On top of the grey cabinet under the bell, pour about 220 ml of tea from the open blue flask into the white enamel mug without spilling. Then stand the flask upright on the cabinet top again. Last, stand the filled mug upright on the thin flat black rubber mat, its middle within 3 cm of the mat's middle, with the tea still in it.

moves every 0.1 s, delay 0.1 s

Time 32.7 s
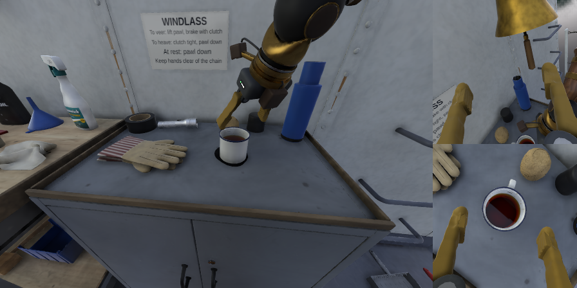C533 R515536333480586548592500538100e578441275 L501447322581507558558505419100e386430258

R504481486
hold
hold
hold
hold
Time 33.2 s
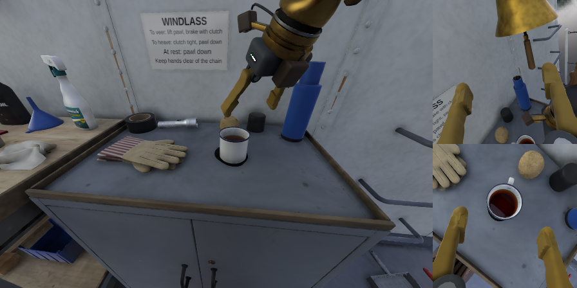C533 R517528328481586548593500538100e582434270 L501447322581507558558505419100e386430258

hold
hold
hold
hold
hold
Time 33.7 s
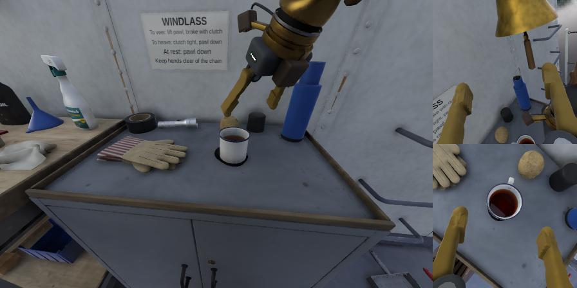C533 R517527328481586548593500538100e582434270 L501447322581507558558505419100e386430258

hold
hold
hold
hold
hold
